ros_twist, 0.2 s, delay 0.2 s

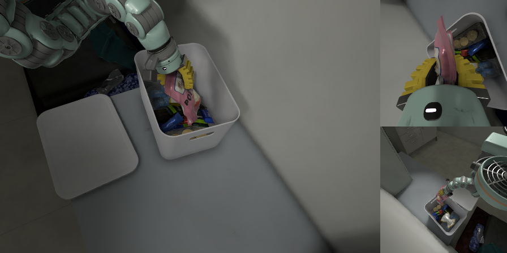R 406 340 808, 40 36 -84, -46 -71 -53, 14. Camera 748 103 1285, -39 35 -85, 48 87 14

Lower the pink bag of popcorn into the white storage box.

twist: {linear: {x: -0.032, y: 0.116, z: -0.194}, angular: {x: 0.13, y: -0.26, z: 0.54}}
gripper: {position: 0.011}
